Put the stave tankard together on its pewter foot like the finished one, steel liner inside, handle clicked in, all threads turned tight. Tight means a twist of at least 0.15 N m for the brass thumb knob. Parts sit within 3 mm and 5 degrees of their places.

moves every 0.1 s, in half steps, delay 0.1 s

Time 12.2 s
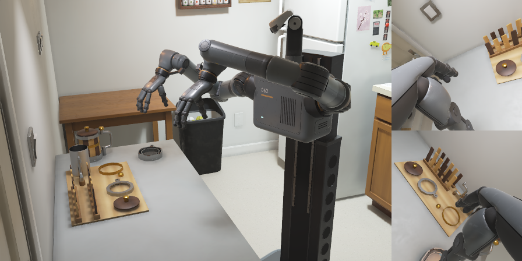C520 R450632680500600500424500436096t517487622i529606624m506607625r482607621e526634745 L491614582500600500577500564096t517513622i529394623m506393625r482393621e578574539

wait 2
Lr501511502
Lr504542495
Lr505563468
Lr504553450
Lr501526456
hold
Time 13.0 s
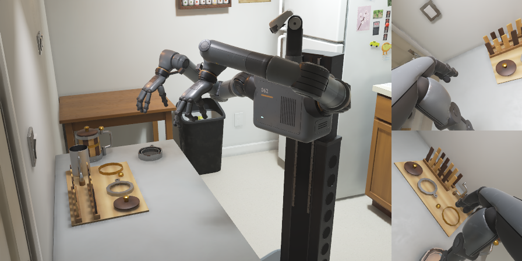C520 R450632680500600500424500436096t517487622i529606624m506607625r482607621e526634745 L491614582500600500577500564096t517513622i529394623m506393625r487459584e578574539

Lr500501492
Lr500499494
Lt500494502i499506501m500506500
Lt500489502i499511501m500512500
Lt500488502i499511501m500512500
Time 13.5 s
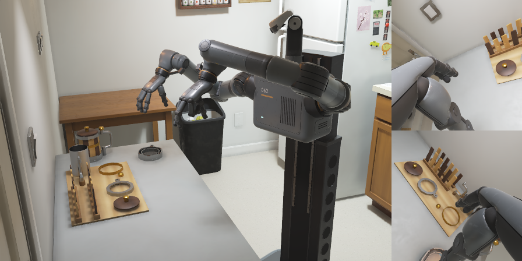C520 R450632680500600500424500436096t517487622i529606624m506607625r482607621e526634745 L491614582500600500577500564096t517510623i529398624m506396625r487460567e578574539

Lt500488500i499512500m500512500
Lt500490500i499512500m500512500
Lt500491499i499511500m500512500
Lt500489500i499511500m500512500
Lt500489500i499511500m500512500
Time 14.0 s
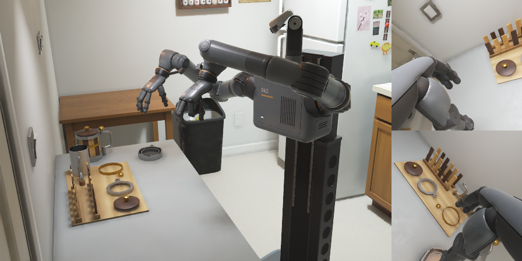C520 R450632680500600500424500436096t517487622i529606624m506607625r482607621e526634745 L491614582500600500577500564060t517493624i527417625m506416625r487460567e578574539

Lt500489500i499512500m500512500
Lt500490500i499512500m500512500
Lt500491500i499506500m500505500
Lt500490500i499505500m500505500
Lt500496499i500505499m500504499
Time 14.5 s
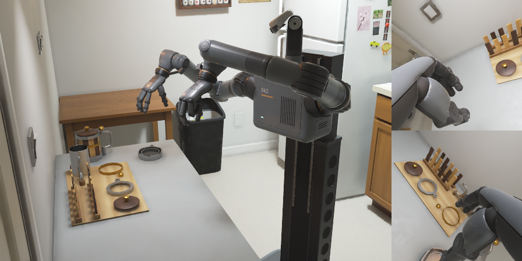C520 R450632680500600500424500436096t517487622i529606624m506607625r482607621e526634745 L491614582500600500577500564030t517478624i525432625m506431625r487460567e578574539

Lt501481495i499513497m500513496r500500498
Lt500499500i500501500m500501500r500500501
Lt501488497i500505499m500504499r500500499
Lt499507502i501494501m500495502r500500501
hold
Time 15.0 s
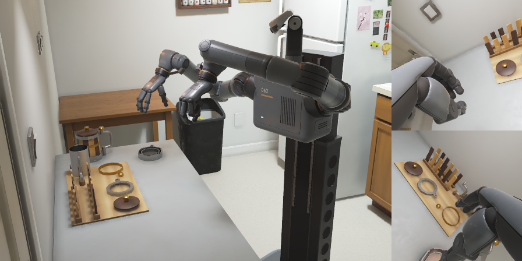C520 R450632680500600500424500436096t517487622i529606624m506607625r482607621e526634745 L491614582500600500577500564010t518465622i525439624m506438623r487460566e578574539

Lt499507502
hold
hold
R500498500 L500496500
R500490500e500490500 L500490500e500490500
